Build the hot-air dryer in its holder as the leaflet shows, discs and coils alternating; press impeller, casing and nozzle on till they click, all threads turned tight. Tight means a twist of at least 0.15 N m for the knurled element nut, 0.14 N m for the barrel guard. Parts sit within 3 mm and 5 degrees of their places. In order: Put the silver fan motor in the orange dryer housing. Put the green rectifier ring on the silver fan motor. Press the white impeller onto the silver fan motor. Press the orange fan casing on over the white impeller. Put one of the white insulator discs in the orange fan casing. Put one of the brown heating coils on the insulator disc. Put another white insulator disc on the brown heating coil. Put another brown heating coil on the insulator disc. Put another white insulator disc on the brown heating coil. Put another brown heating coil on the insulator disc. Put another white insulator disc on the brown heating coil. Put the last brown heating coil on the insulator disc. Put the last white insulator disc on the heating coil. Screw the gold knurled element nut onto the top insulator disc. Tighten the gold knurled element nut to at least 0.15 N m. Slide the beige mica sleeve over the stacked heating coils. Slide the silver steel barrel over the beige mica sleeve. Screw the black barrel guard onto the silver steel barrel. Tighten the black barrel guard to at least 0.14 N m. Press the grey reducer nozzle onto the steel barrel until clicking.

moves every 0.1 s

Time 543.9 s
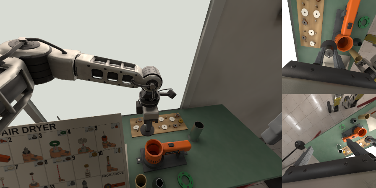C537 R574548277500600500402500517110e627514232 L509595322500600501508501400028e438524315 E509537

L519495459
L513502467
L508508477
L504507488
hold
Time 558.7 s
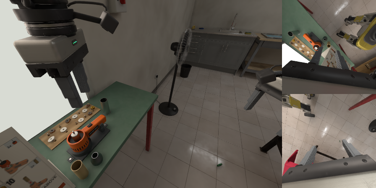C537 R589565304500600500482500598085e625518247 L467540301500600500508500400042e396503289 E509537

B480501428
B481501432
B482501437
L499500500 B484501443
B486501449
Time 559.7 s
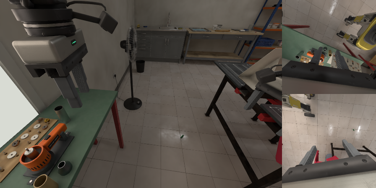C537 R589565305500600500482500598085e625518243 L467540301500600500508500400042e397504291 E509537

R498500501 B498500493
B501500499
B506500501
B512500501
L500501501 B517500501
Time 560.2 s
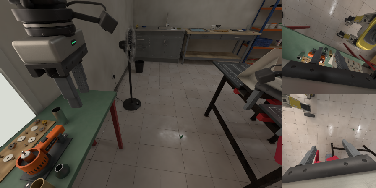C537 R589565305500600500482500598085e625518242 L467540301500600500508500400042e398504290 E509537

B523500501
B528500501
B532500501
B537500502
B542500502
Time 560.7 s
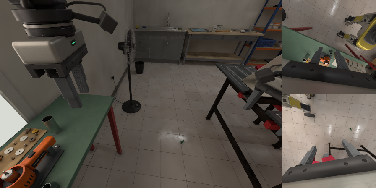C537 R589565305500600500482500598085e625518240 L467540301500600500508500400042e397504289 E509537

B546500502
L500500501 B550500502
B554500503
B557500503
B560501503
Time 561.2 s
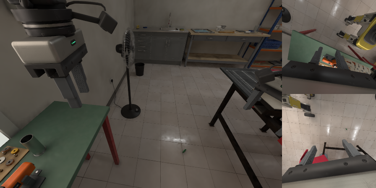C537 R589565305500600500482500598085e625518239 L467540301500600500508500400042e397504288 E509537

B563501503
B566500504
B569500504
B570500504
B572500503
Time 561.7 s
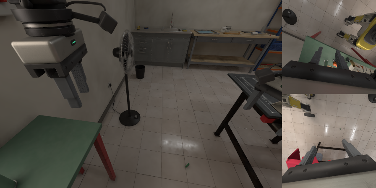C537 R589565305500600500482500598085e624518239 L467540301500600500508500400042e397504287 E509537

R500500500 B573500503
B573500504
B573500504
B574501504
B574501504
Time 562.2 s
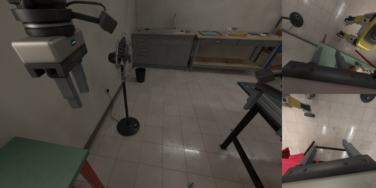C537 R589565305500600500482500598085e624518238 L467540301500600500508500400042e397504287 E509537

B572500504
B571500503
B570500503
B568500503
B565500504
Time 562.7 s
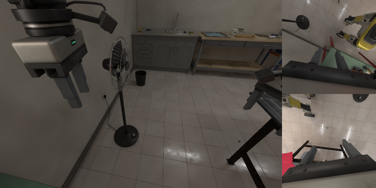C537 R589565305500600500482500598085e624518239 L467540301500600500508500400042e397504287 E509537

B562500503
B559500503
B556500503
B553501503
B549501502
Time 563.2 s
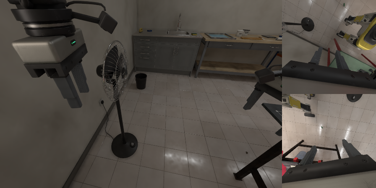C537 R589565305500600500482500598085e625518240 L467540301500600500508500400042e397504288 E509537

B545500502
B540500502
B535500502
B530500502
B526500501
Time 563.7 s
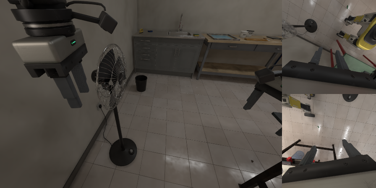C537 R589565305500600500482500598085e625518241 L467540301500600500508500400042e397504289 E509537

B521500501
B516500501
B510500501
B505500500
hold
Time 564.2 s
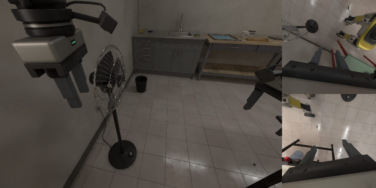C537 R589565305500600500482500598085e625518243 L467540301500600500508500400042e398504291 E509537

hold
hold
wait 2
R500501500 L500501500
R500505500e500505500 L500505500e500505500
R500509500e500509500 L500509500e500509500
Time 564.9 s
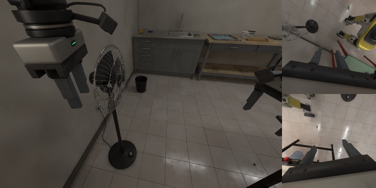C537 R589565305500600500482500598085e625517243 L467540301500600500508500400042e398503291 E509537

R500513500e500513500 L500513500e500513500
R500516500e500517500 L500516500e500517500
R500520500e500520500 L500520500e500520500
R500523500e500521500 L500523500e500522500
R500526500e500523500 L500526500e499523500
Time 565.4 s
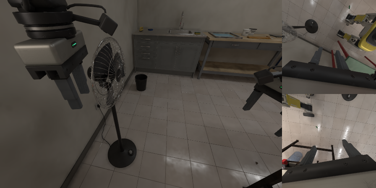C537 R589566305500600500482500598085e625517243 L467541301500600500508500400042e397503291 E509537

R500525500e500523500 L500525500e499523500
R500523500e500522500 L500523500e500522500
R500521500e500522500 L500521500e500522500
R500521500e500522500 L500521500e500522500
R500521500e500522500 L500521500e500522500
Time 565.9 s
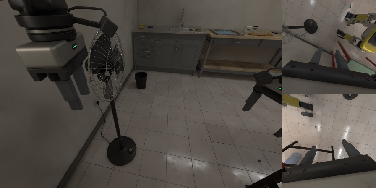C537 R589566305500600500482500598085e625517243 L467541301500600500508500400042e397503291 E509537

R500521500e500522500 L500521500e500522500
R500522500e500522500 L500521500e500522500
R500522500e500522500 L500522500e500522500
R500522500e500522500 L500523500e500522500
R500522500e500522500 L500523500e500522500
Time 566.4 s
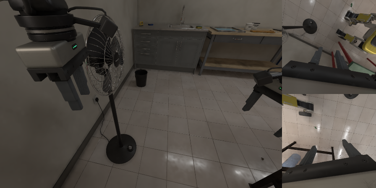C537 R589566305500600500482500598085e625517243 L466541301500600500508500400042e397503291 E509537

R500523500e500522500 L500522500e500522500
R500521500e500522500 L500521500e500521500
R500521500e500521500 L500521500e500521500
R500520500e500520500 L500520500e500521500
R500520500e500521500 L500520500e500521500
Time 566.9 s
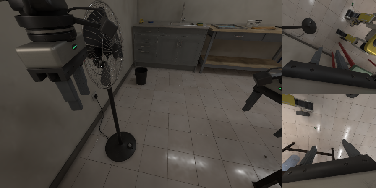C537 R589566305500600500482500598085e625517243 L466541301500600500508500400042e397503291 E509537

R500521500e500521500 L500520500e500521500
R500523500e500521500 L500522500e500521500
R500521500e500521500 L500522500e500521500
R500520500e500521500 L500520500e500521500
R500521500e500521500 L500521500e500521500
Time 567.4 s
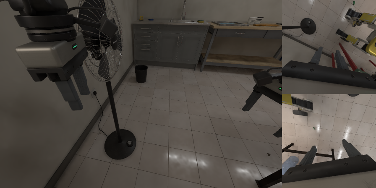C537 R589566305500600500482500598085e625517243 L466541301500600500508500400042e397503291 E509537

R500521500e500521500 L500521500e500520500
R500520500e500520500 L500520500e500520500
R500519500e500520500 L500520500e500520500
R500519500e500520500 L500519500e500520500
R500517500e500519500 L500517500e501519500
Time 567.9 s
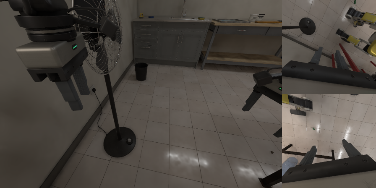C537 R589566305500600500482500598085e625517243 L466541301500600500508500400042e397503291 E509537

R500514500e499518500 L500513500e501517500
R500510500e500512500 L500509500e501512500
R500505500e500506500 L500506500e500506500
hold
L500501500
hold
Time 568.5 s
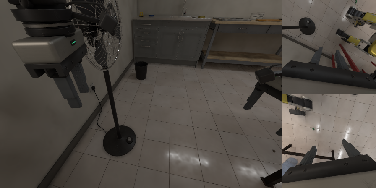C537 R589565305500600500482500598085e625518243 L467540301500600500508500400042e398504291 E509537

hold
R500502500 L500502500
R500506500e500505500 L500506500e500506500
R500512500e500512500 L500512500e500512500
R500518500e500518500 L500518500e500517500
R500522500e500520500 L500522500e499520500
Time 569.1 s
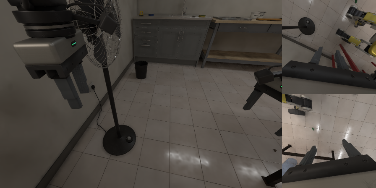C537 R589565305500600500482500598085e625518243 L467540301500600500508500400042e398504291 E509537

R500524500e500521499 L500524500e499522500
R500523500e500522500 L500523500e500522500
R500523500e500522500 L500523500e500522500
R500522500e500521500 L500522500e500522500
R500520500e500521500 L500521500e500522500
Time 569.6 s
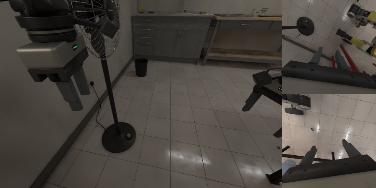C537 R589566305500600500482500598085e625518243 L467542301500600500508500400042e397504291 E509537

R500520500e500522500 L500520500e500521500
R500522500e500522500 L500521500e500521500
R500522500e500521500 L500521500e500521500
R500521500e500521500 L500521500e500521500
R500520500e500521500 L500520500e500521500
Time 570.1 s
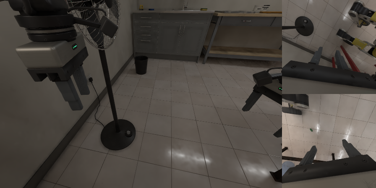C537 R589566305500600500482500598085e625518243 L467541301500600500508500400042e397504291 E509537

R500521500e500521500 L500521500e500521500
R500521500e500521500 L500521500e500521500
R500518500e500520500 L500518500e501520500
R500512500e500517500 L500512500e501516500
R500505500 L500506500e501508500
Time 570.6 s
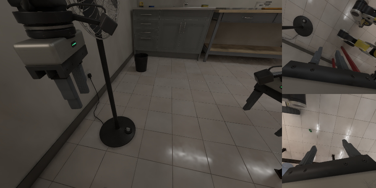C537 R589565305500600500482500598085e625518243 L466540301500600500508500400042e398504291 E509537

L500502500
hold
hold
hold
R505513502
R511527504
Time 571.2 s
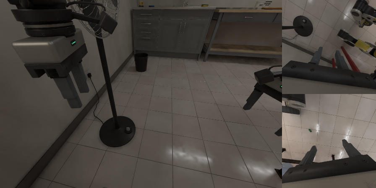C537 R590567305500600500482500598085e625519243 L467540301500600500508500400042e398504291 E509537

R517538506500497500500
R520544507500493500500
R521549506500488500500
R521549505500484500500e501511500
R521549502501483500500
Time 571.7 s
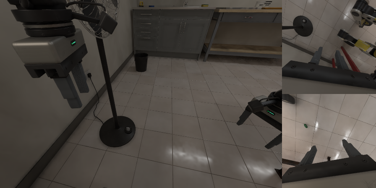C537 R600591308500600499466501594085e626526242 L466540301500600500508500400042e398504291 E509537

R520549500501482500500
R519550496500482500500
R518549492500482500500
R516548487501482500500
R515548484501482500500
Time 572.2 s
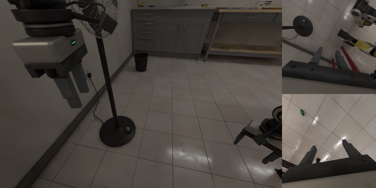C537 R611618305499600500436500577085e627534241 L466540301500600500508500400042e398504291 E509537

R514547480500483500500
R512546476500483499500e501508495
R510544472501482499500
R508542471501482500500
R506542468500482500500
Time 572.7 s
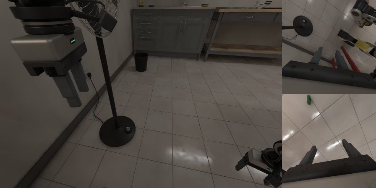C537 R617642291500600500414500552085e627540238 L466539301500600500508500400042e398504291 E509537

R503541467500482500500
R501540465500483500500
R499539463500483500500
R497537463500482500500
R495536462500482500500
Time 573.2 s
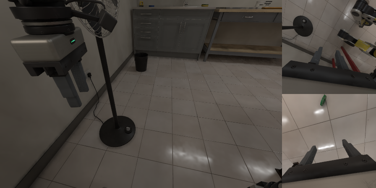C537 R617664272500600500402500520085e626547237 L467539301500600500508500400042e398504291 E509537

R493536462500482500500
R491536462500483500500
R490535462500483500500
R489535462500482500500
R488536462500482500500
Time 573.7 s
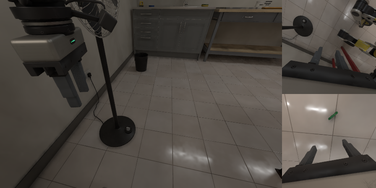C537 R611684251500600500401500486085e623559236 L466539301500600500508500400042e398504291 E509537

R488536463500482500500
R489536464500482500500
R489535466501483500500e482533475
R491529473501483499500e483527476
R495520480500483499500e487518485
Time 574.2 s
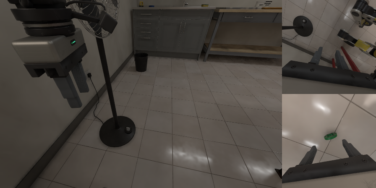C537 R605704232500600500411500454085e614577227 L467540301500600500508500400042e398504291 E509537

R497510491500489500500
hold
hold
R500508501500502500496
R500517501
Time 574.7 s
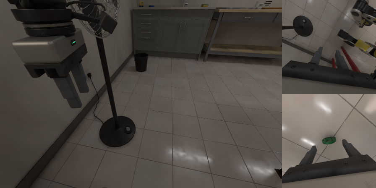C537 R605707230500600500416500446081e611581225 L467540301500600500508500400042e398504291 E509537

R499521500499502500496
R500520500499503500500
R500518501500503500496
R501514501
R500510500500501499500
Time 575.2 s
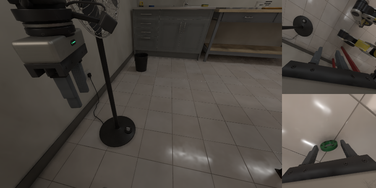C537 R604718230499600500414499450073e601590230 L467540301500600500508500400042e398504291 E509537

R500506501
hold
hold
hold
R500500500500500500496
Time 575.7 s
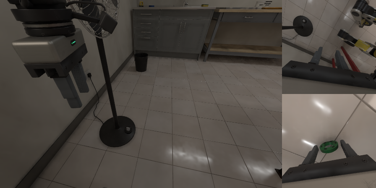C537 R604719230500600500413500450073e599592230 L467540301500600500508500400042e398504291 E509537

hold
R500500500500500500496
hold
R500500500500500500496
hold
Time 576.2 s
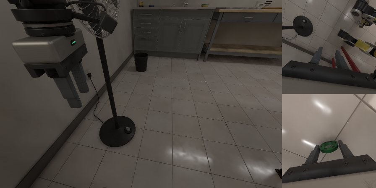C537 R604719230500600500413500450061e599592230 L467540301500600500508500400042e398504291 E509537

R500500500500500500496
hold
R500500500500500500496
hold
R500500500500500500496
hold
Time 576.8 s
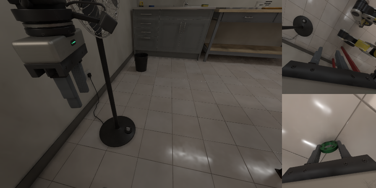C537 R604719230500600500413500450052e599592230 L467540301500600500508500400042e398504291 E509537

hold
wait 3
R500491498500503500500
R500480498500506500500
R503465505500511500500e537467484
R504455513500515501500e539459487
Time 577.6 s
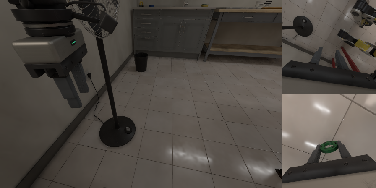C537 R605708232501600499408500462052e609584226 L467540301500600500508500400042e398504291 E509537

R508454524501517501500e533459499
R510458533501519500500e525463508
R512462536500519500500e518469511
R513464538499518501500e514472509
R513465539500518501500e512474507
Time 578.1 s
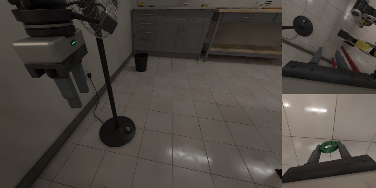C537 R611686250500600500400500495052e622564227 L467540301500600500508500400042e398504291 E509537

R512465539500519500500e510477504
R511464539500519500500
R509463540500518500500
R507463539500518500500
R506463539500518500500
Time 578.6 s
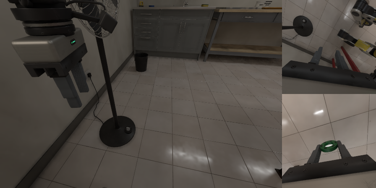C537 R616665271500600500404500530052e626553229 L467539301500600500508500400042e398504291 E509537

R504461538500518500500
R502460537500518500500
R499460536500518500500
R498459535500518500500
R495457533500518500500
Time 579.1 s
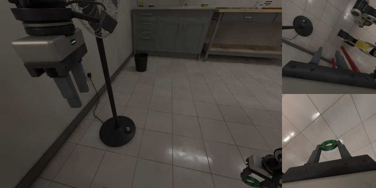C537 R617643291500600500420500560052e627548232 L467539301500600500508500400042e398504291 E509537

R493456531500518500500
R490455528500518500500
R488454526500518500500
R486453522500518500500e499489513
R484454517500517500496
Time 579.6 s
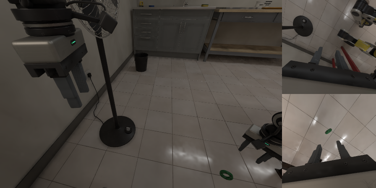C537 R611617305500600500445500584046e627544237 L467540301500600500508500400042e398504291 E509537

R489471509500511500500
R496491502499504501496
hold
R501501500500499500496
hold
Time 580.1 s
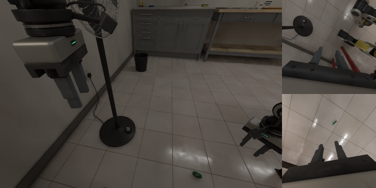C537 R609612307500600500451500587037e627542239 L467540301500600500508500400042e398504291 E509537

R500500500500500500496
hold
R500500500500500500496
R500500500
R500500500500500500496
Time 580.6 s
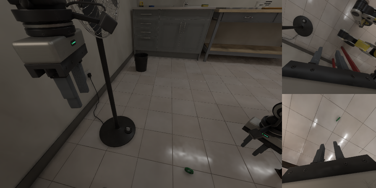C537 R609612306500600500451500587025e627542239 L467540301500600500508500400042e398504291 E509537

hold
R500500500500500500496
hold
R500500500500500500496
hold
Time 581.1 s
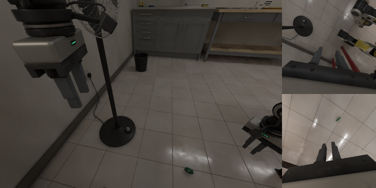C537 R609612306500600500451500587017e627542239 L467540301500600500508500400042e398504291 E509537

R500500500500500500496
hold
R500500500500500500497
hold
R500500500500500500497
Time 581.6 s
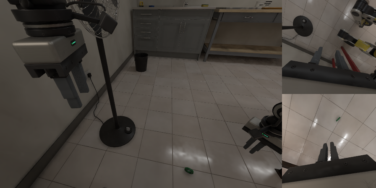C537 R609612306500600500451500587004e627542239 L467540301500600500508500400042e398504291 E509537

hold
R500500500500500500497 B501500502
B507500510
B516500524
R499500501 B526501540
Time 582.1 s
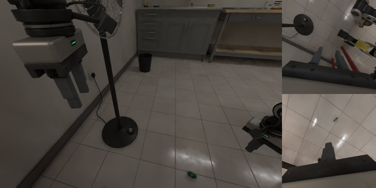C537 R609612307500600500451500587000e627542235 L466540301500600500508500400042e398504291 E509537

R499500501 B534502552
L499500500 B541502562
R500500501 B545502568
B546503570
B544503569
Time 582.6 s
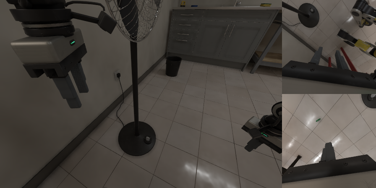C537 R608612307500600499451500587000e627542233 L466540301500600500508500400042e399504291 E509537

B541503564
B536502556
B529502544
R500500499 B520501531
L500500500 B510500516
